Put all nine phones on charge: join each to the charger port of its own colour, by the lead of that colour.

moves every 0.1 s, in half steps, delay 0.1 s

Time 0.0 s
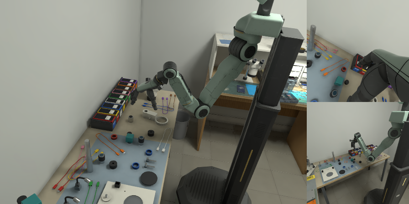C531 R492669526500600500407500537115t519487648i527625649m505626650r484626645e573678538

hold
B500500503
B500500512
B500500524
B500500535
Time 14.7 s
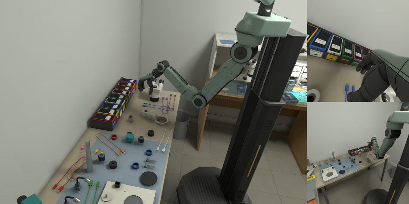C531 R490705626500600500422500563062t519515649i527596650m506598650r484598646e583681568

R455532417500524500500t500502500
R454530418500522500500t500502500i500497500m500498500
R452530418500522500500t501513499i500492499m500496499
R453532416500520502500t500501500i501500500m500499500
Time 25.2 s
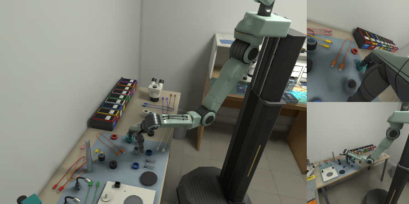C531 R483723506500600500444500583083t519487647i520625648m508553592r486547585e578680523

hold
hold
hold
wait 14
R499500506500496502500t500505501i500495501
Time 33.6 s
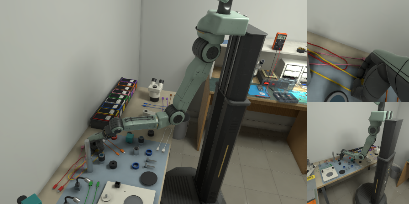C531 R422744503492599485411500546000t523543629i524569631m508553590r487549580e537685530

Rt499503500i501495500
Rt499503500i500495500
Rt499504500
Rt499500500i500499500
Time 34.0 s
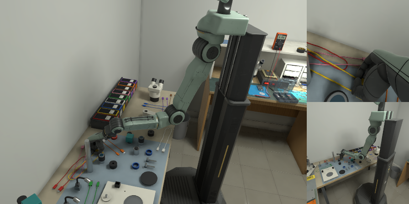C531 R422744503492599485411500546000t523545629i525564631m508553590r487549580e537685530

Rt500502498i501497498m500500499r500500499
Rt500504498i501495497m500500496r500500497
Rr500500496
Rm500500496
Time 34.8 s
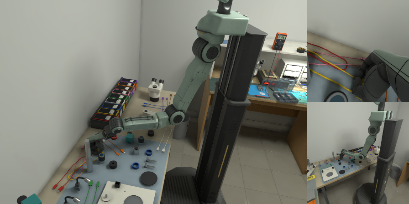C531 R422745503492599485411500546000t523545628i525563631m508553582r487549574e537685530

R502468502
R504440511m500500499r500500499
R508422520500504500500
R509428523500524500500
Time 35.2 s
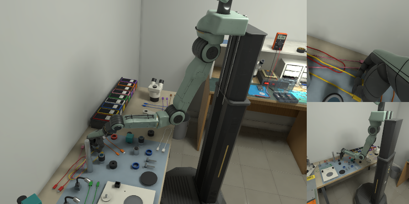C531 R423735505492599485412500547000t523546628i525563631m508553581r487550573e538686531

R510448519500548500500
R508472512500562498500
R505490507500570498500
R503500505502572498500
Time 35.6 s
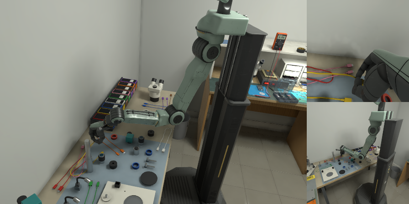C531 R425726509487598488435500576000t523546628i525563631m509553581r487550572e533683526

R503500505502572500500
R505498505502572500500
R505504507500570498500
R505526513500562498500
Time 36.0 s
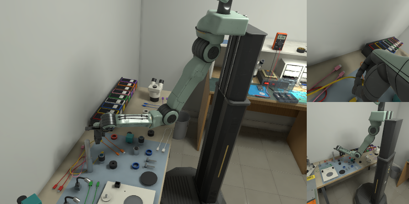C531 R426726510482598497483500599000t523546628i525563631m509553581r487550572e521676518

R508552520500550498500
R509568523500528498500
R508570520500510500500
R505556513
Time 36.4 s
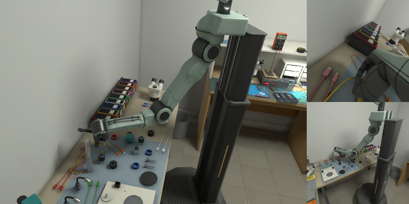C531 R427738515483599503514500599000t522546628i525563631m509553581r487550572e515672517

R503536505
R500516500
R500506498
hold
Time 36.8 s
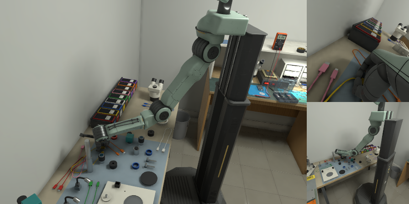C531 R428744516483598503514500599000t522546628i525563631m509553581r487550572e514672517

hold
Rt500503499i500498499m500500501r500500501
Rt500499499i500503499m500500503r500499503
Rt500495500i499509500m500498505r500499506
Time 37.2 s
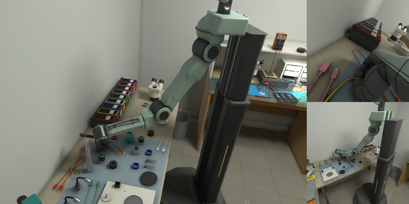C531 R428744516483598503514500599000t522546628i525563631m509553582r487549573e514672517

Rt500493500i499510500m500498505r500499506
Rt500493501i499508501m499499504
Rt500494502i499505501m499502504r500500502
R500500500i499504501m500501502
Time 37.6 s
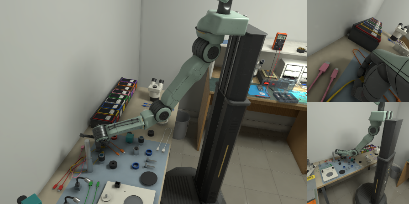C531 R428745516483598503514500599003t522540628i524573630m508551588r487548579e514672517

Rm500501502
hold
hold
R500492500t499498501
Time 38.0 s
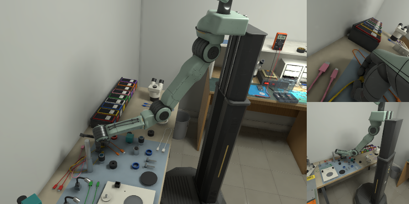C531 R428744516483598503514500599007t523538629i523576631m508552590r487548580e514672517

R500476500i500499500
R498466500500490500500t500501500
R498468502500472498500t500502499
R500478502500454498500i500499499
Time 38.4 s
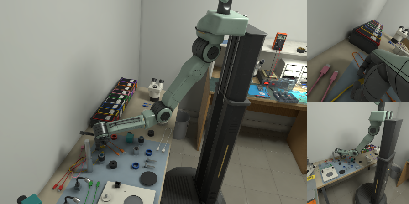C531 R427738516483599501504500600007t522538629i524575631m508552590r487548580e518675519

R498490502500440500500i500499500
R500498502500434500500i500499500
R497500503500432500500
R495500503500430502500
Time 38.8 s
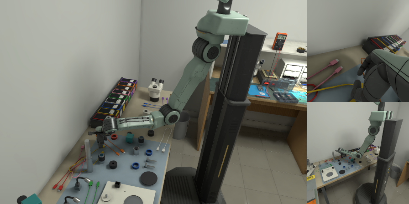C531 R427737516486599493457500590006t522539628i524574631m508552590r487548580e532683526

R498500502500430502500
R498500502500434500500
R496500501500438500500
R496500501500440502500
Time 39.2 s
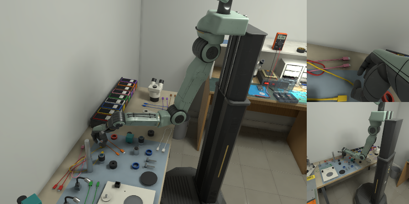C531 R427737516492599488418500557006t522539628i524574631m508552590r487548580e541687533

R496500501498442502500
R496500501498444500500
R496500499500446500500
R496500499500446500500
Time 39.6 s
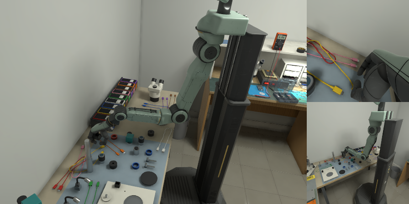C531 R426737515498599486402500518006t522539628i524574631m508552590r487548580e542687537

R496500501498446500500
R496500501498444500500
R496498499500444500500
R498500500500444500500
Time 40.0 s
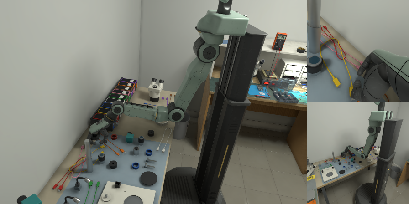C531 R426737515504599486403500475006t522539628i524574631m508552590r487548580e537686540

R496500499500440500500
R496500499500436500500
R496498499500434500500
R496498499500432498500
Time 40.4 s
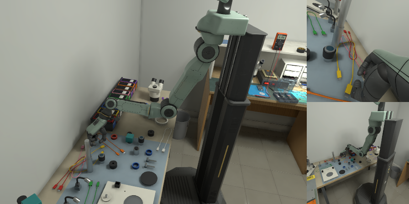C531 R425737515509599490426500433006t522539628i524574631m508552590r487548580e525681542

R496498499500430498500
R496500499500434500500
R498500500500438500500
R498498498500448498500
